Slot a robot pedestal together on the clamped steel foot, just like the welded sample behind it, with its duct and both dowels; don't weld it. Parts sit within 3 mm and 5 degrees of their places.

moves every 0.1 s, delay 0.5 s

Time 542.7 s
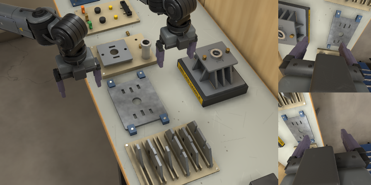C551 R455706423500600500407500463094e375663463 L526713459500600500407500463094e464666524

hold
B504503500
B514510500
B527520500
B537528501
B541531501
B540530500
B534525500
B523517500
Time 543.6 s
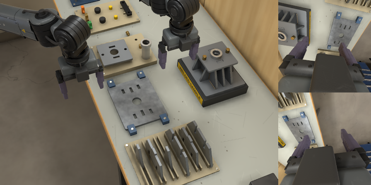C551 R464706418500600500407500463094e381663459 L534714454500600500407500463094e470666521

B510508500
hold
hold
hold
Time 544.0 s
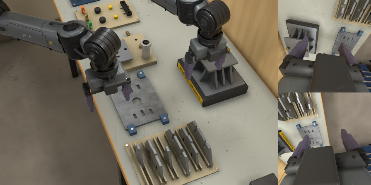C551 R482706407500600500407500463094e400663448 L552713443500600500407500463094e488666510

hold
hold
R495500499 L498505491500500500460
R488500498 L496511481500500500460
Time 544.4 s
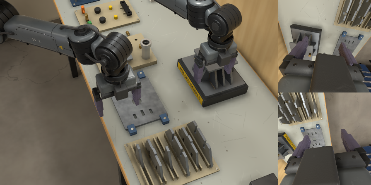C551 R483706407500600500407500463094e403663447 L553713443500600500407500463094e491666508

R478500496 L494518471500500500460
R469500494 L492523465
R461500492 L491527460500500500460
R457501492 L491530458499500500460
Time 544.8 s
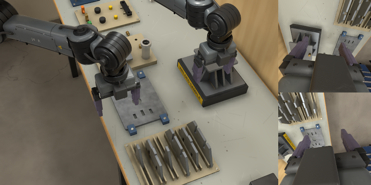C551 R481706406500600500407500463094e402663447 L552715440500600500407500463094e492666508

R455501492 L492529462499500500463
R455500492 L492527469
R460500493 L494524477
R466500494 L496521483
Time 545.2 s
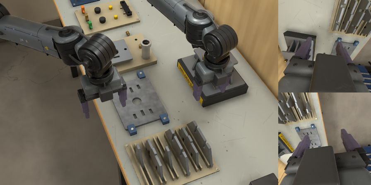C551 R467706404500600500407500463094e393665450 L549726424500600501407500463055e498666500

R476500495 L498517490
R485500497 L499513495
R493501499
L500501499
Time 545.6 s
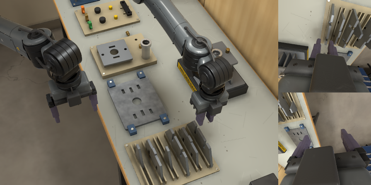C551 R448706400500600500407500463094e381667457 L546737412500600500407500463024e502665490

hold
hold
L500505501
L500511501
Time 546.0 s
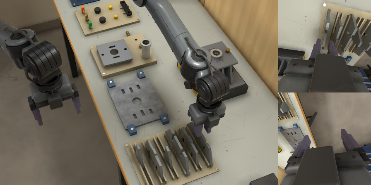C551 R443706399500600500407500463094e377667460 L546742410500600500407500463024e503664486

L500516501500501499500
L500518500
L500515500500500500500
L501510500
hold
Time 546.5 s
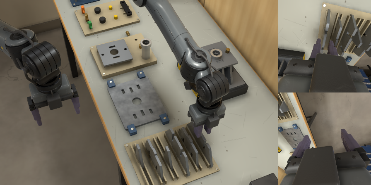C551 R443706399500600500407500463094e377667460 L546743410500600500407500463024e504664486

L500501500
hold
L500500500500500500476
hold
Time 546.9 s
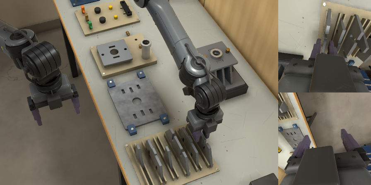C551 R443706399500600500407500463094e377667460 L546751410500600500407500463024e505663484

hold
hold
hold
hold
hold
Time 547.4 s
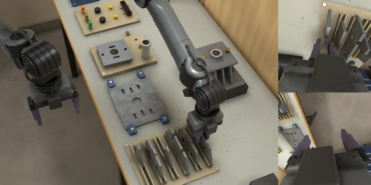C551 R443706399500600500407500463094e377667460 L546751410500600500407500463020e505663484

hold
L499490500
L499478501
L500465500
L498457502
L491459509
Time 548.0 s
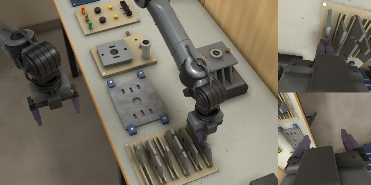C551 R443706399500600500407500463094e377667460 L546751410500600500407500463008e505663484

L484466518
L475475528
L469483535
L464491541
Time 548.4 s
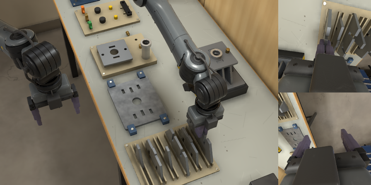C551 R443706399500600500407500463094e377667460 L545738411500600500407500463008e503665489

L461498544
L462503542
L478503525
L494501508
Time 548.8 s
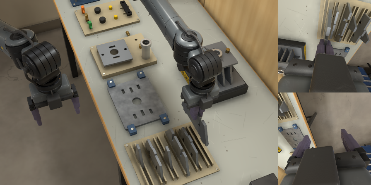C551 R443706399500600500407500463094e377666460 L537727420501600500407500463008e495667504

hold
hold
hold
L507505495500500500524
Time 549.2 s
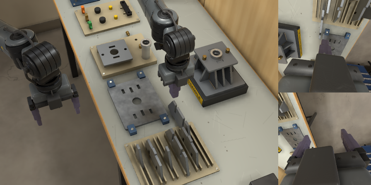C551 R442706400500600500407500463094e377666460 L521726438500600500407500463000e488665522

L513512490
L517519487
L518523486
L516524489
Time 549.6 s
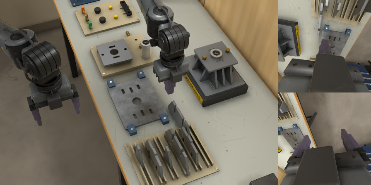C551 R443706399500600500407500463094e377667460 L521726438500600500407500463000e488665522

L511523493
L505518497
L502512498
L501506499
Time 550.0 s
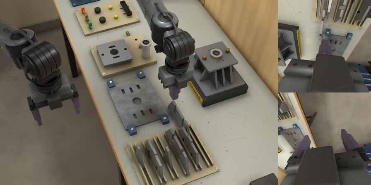C551 R443706399500600500407500463094e377667460 L528734433500600500407500463008e490666514

hold
hold
L500500500
L500501500
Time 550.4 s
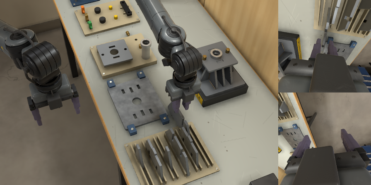C551 R443706399500600500407500463094e377667460 L531741431500600500407500463024e491666510

L500505501
L500510501
L499514501500499500500
L499516500
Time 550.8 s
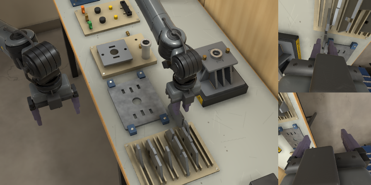C551 R443706399500600500407500463094e377667460 L531742431500600500407500463024e491666510

L500514500
L500510500
hold
L500501500
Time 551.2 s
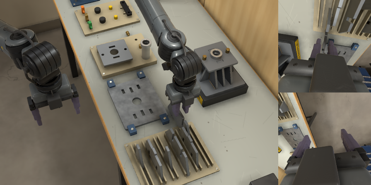C551 R443706399500600500407500463094e377667460 L531747431500600500407500463024e491666509

L500500499500500500476
L500500500
hold
hold
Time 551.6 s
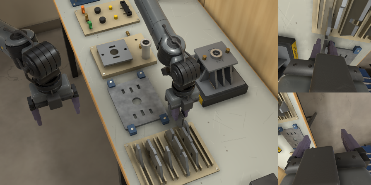C551 R443706399500600500407500463094e377667460 L530751431500600500407500463024e492666508

hold
hold
hold
hold
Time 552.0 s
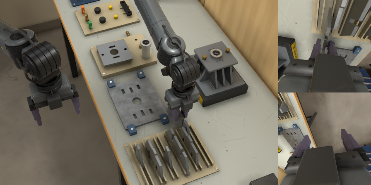C551 R443706399500600500407500463094e377667460 L530751431500600500407500463019e492666507

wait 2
L500489500
L500477500
L500465500
L497457503
L491459509
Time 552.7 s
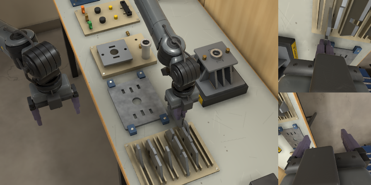C551 R443706399500600500407500463094e377667460 L530751431500600500407500463008e492666508

L484466516
L474476526
L466484533
L462494538500501501500
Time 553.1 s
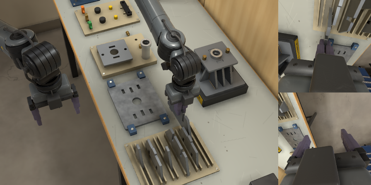C551 R443706399500600500407500463094e377667460 L530738432500600500407500463008e490666512

L462503538
L467513533
L474521526
L484528516
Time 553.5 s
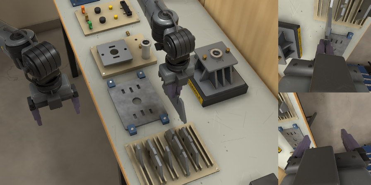C551 R443706399500600500407500463094e377667460 L519727442500600500407500463008e487663527

L490531509
L496528503
L499522501
L501515500
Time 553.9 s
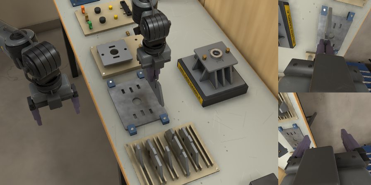C551 R443706399500600500407500463094e377667460 L505732457500600500407500463008e485657543

L500509500
L500503500
hold
hold
